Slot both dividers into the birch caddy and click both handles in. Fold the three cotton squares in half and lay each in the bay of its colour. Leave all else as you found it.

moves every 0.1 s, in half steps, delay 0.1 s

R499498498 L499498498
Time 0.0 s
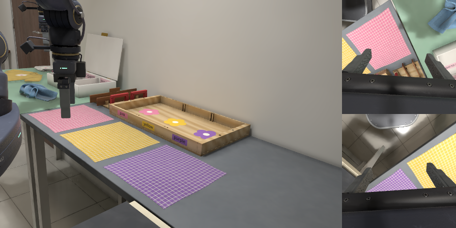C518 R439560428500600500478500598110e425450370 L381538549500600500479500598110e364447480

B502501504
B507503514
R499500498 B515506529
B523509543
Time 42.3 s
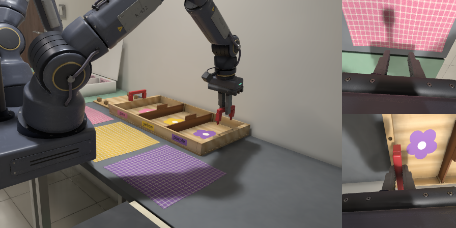C518 R556577486514598514430500571013e504474431 L387587550493600507429500430036e376455524

R513524486
hold
hold
hold
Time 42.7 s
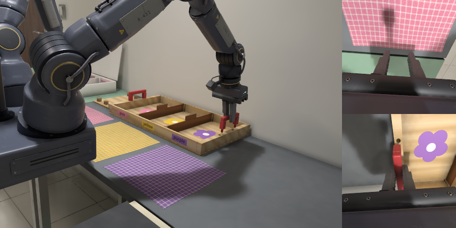C518 R558580485514598514430500571013e506476431 L387587550493600507429500430036e376455524

hold
hold
R498498501
R496498502
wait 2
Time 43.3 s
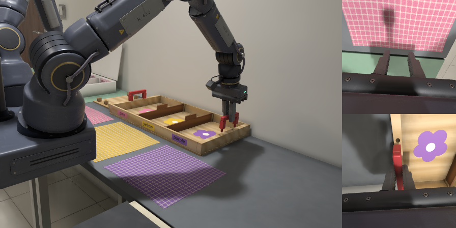C518 R557580485514598514430500571013e506476431 L387587550493600507429500430036e376455524

hold
R493498495
R486496492501500502500
R489496492
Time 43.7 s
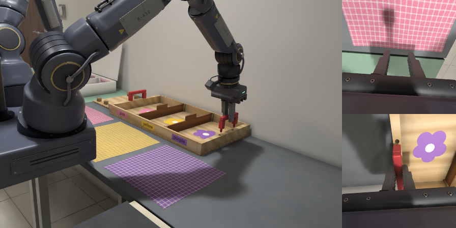C518 R557580485514598514430500571013e506476431 L387587550493600507429500430036e376455524

hold
hold
hold
R499504498498502501500
R499510498
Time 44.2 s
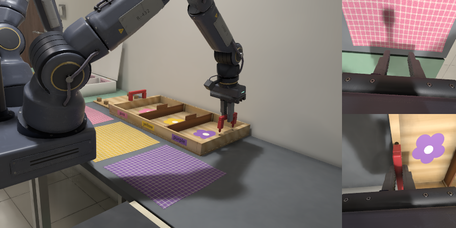C518 R556580484513598514430500571013e505475430 L387587550493600507429500430036e376455524

R499514498
R501514497
R501516497
R499520498
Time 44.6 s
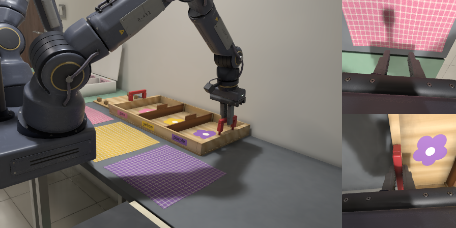C518 R556583484513598513430500572013e506477431 L387587550493600507429500430036e376455524

R497526499
R497530499
R499536498
R499544498
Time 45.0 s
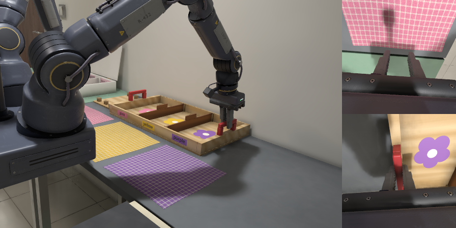C518 R556586484514598514430500572013e507478432 L387587550493600507429500430036e377455525

R499548498
R498542496
R498526496
R498510496
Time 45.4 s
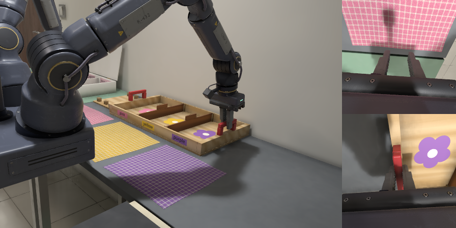C518 R556586484514598514430500572013e507479432 L387587550493600507429500430036e377455525

R496496497
R496486497
R497484499
hold
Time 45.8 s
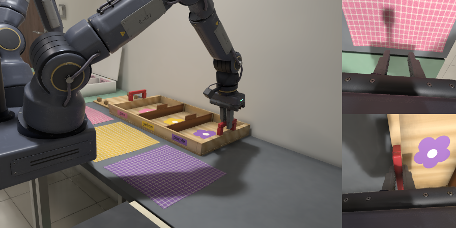C518 R556586484514598514430500572013e507478432 L387587550493600507429500430036e376455524

hold
R498492496
R498494496
R498502496
R498510496501500502523
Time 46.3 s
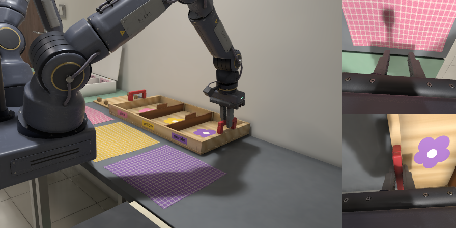C518 R556585484514598513430500572013e507477432 L387587550493600507429500430036e376455524

hold
hold
hold
hold
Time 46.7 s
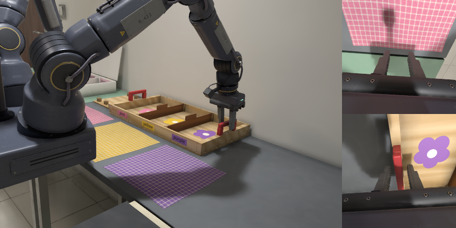C518 R556586484513598514430499572036e507478432 L387587550493600507429500430036e376455524

hold
R499496498
R499472498
R494446501500498500500
R472426506500490500500
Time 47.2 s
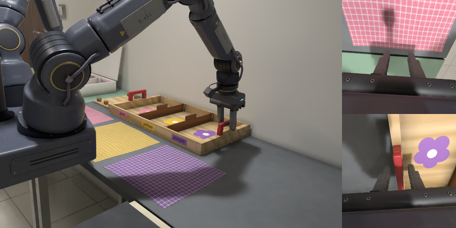C518 R556583484513598514430499572036e506475430 L387587550493600507429500430036e376455524

R443428513498480501500
R417450518497470499500
R398480522497462499500e472468490
R390498524497460499500e477478496
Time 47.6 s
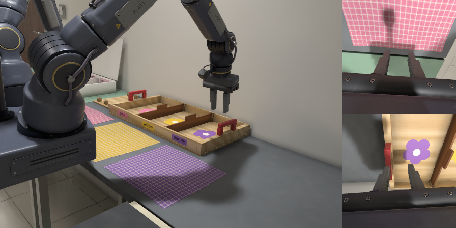C518 R544571487511598514420500560036e499467427 L387587550493600507429500430036e377455524

R385500524496458502500
R388500525498460501500
R390498524498460501500
R390498524497460499500
